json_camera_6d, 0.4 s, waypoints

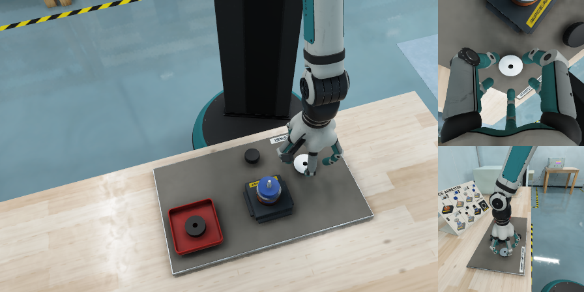R 212 21 877, 8 53 84, 8 -85 53, 74, tips 0 -46 146, 43 -14 146, 27 36 146, -26 37 147, -43 -14 147. Camera 833, -8 -53 -84
{"arm": {"position": [0.212, 0.021, 0.877], "rotation": [-0.993, -0.026, 0.111, 0.081, -0.846, 0.526], "gripper": 0.074, "thumb": [0.000, -0.046, 0.146], "index": [0.043, -0.014, 0.146], "middle": [0.027, 0.036, 0.146], "ring": [-0.026, 0.037, 0.147], "little": [-0.043, -0.014, 0.147]}}

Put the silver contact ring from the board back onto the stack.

{"arm": {"position": [0.213, 0.023, 0.879], "rotation": [-0.993, -0.026, 0.111, 0.081, -0.847, 0.526], "gripper": 0.074, "thumb": [0.000, -0.044, 0.146], "index": [0.042, -0.014, 0.146], "middle": [0.026, 0.035, 0.146], "ring": [-0.025, 0.035, 0.147], "little": [-0.042, -0.014, 0.147]}}
